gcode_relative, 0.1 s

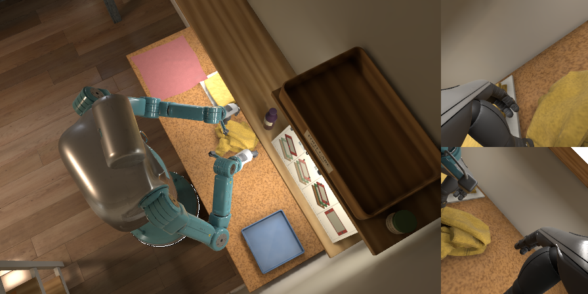R 425 -208 165, 0 0 -100, 100 0 0, 96, tips 15 -12 123, 21 106 124, 4 106 125. L 528 12 78, 0 0 -100, -99 -17 0, 49, tips 15 -15 124, 21 -79 125, 4 -79 125. Base. Camera 108 -497 1698, 17 25 -95, 81 -59 -1

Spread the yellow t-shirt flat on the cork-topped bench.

T2 G91 G1 X0.4 Y0.2 Z-8.3 A0.0 B0.0 C0.0 S50.8
